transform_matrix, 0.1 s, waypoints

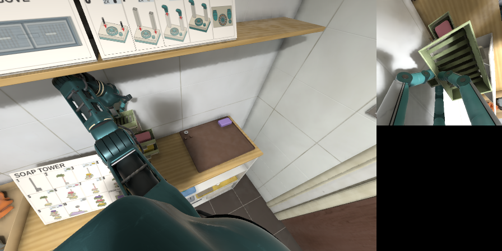R 173 621 1158, 6 13 -99, -98 -16 -8, 14, tips 0 -19 151, 5 3 151, -18 11 151. Base. Head 45 49. Camera 84 56 1603, 46 47 -75, 71 -70 0
matrix: 0.164 -0.985 0.059 0.173 -0.980 -0.156 0.128 0.621 -0.116 -0.079 -0.990 1.158; gripper: 0.014; thumb: 0.000 -0.019 0.151; index: 0.005 0.003 0.151; middle: -0.018 0.011 0.151
base: 0.000 0.000 0.000
head: 0.792 0.850

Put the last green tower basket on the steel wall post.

matrix: 0.155 -0.986 0.059 0.208 -0.980 -0.146 0.137 0.608 -0.127 -0.079 -0.989 1.158; gripper: 0.001; thumb: 0.000 0.004 0.137; index: -0.017 -0.011 0.133; middle: 0.011 -0.005 0.130
head: 0.798 0.850
